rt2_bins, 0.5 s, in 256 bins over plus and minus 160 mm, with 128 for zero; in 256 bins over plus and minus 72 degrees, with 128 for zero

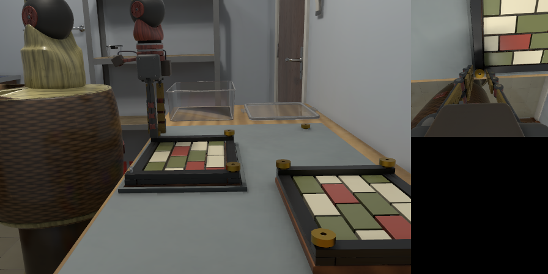R 270 -215 69, 0 0 -100, -32 -95 0, 33. Camera 140 -1132 268, 26 93 -24, 96 -28 -3

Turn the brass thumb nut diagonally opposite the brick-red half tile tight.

0 128 128 128 128 129 234 191
